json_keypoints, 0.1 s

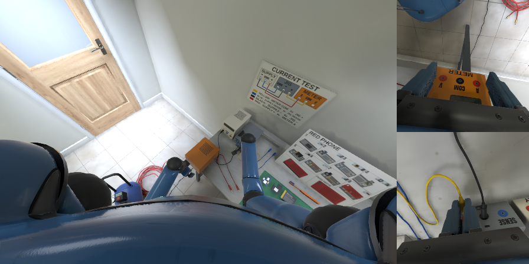R 513 -254 45, 17 -14 -98, 63 78 0, 10. L 329 109 65, 20 -16 -97, 62 78 0, 94. Base. Camera 98 8 906, 52 6 -85, 12 -99 0
{"right": {"points": [493.0, -237.2, 162.2, 503.9, -265.7, 45.2, 523.0, -242.0, 45.2]}, "left": {"points": [305.1, 128.1, 180.4, 364.6, 153.2, 64.4, 293.8, 63.9, 64.7]}, "base": [0.0, 0.0, 0.000]}

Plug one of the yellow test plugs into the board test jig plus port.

{"right": {"points": [495.3, -239.0, 162.0, 509.4, -263.6, 44.9, 522.1, -247.7, 44.9]}, "left": {"points": [305.3, 128.3, 180.3, 364.8, 153.4, 64.2, 294.0, 64.0, 64.6]}}
